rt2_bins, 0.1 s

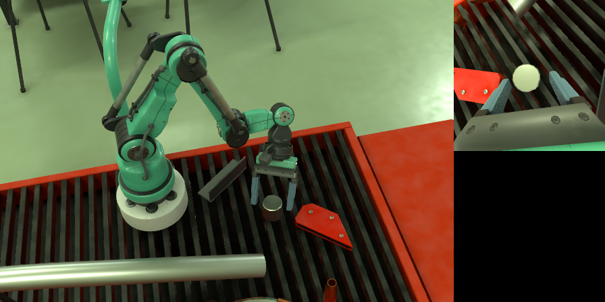R 240 -73 32, -24 -53 -81, -91 42 0, 62. Camera 106 -731 973, 5 65 -76, 98 -17 -8

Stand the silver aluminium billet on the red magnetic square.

0 128 125 125 128 128 128 47
